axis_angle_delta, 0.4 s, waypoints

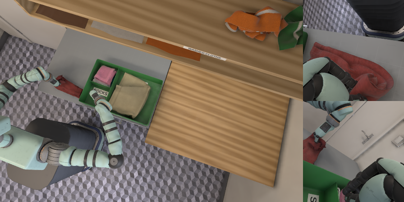R 457 -245 973, 17 26 -95, 52 79 31, 0, tips 10 36 102, 18 41 105, 3 42 105. L 473 114 842, 34 45 -83, 34 76 55, 2, tips 13 -26 105, 18 -40 105, 4 -42 105. Base. Camera 322 -680 2073, 19 7 -98, 34 -94 0

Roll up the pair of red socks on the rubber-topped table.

right position: 0.0 0.0 0.0; thumb: 0.0 0.1 -0.1; index: 0.0 -0.2 0.0; middle: 0.0 -0.2 -0.1
left position: -0.3 -0.3 0.3; rotation: 0.79 -0.21 0.58 9.2; gripper: 0.0; thumb: 0.4 -3.5 -1.7; index: -0.3 2.0 -1.1; middle: 0.0 1.1 -0.6
base: 0.0 0.0 0.0
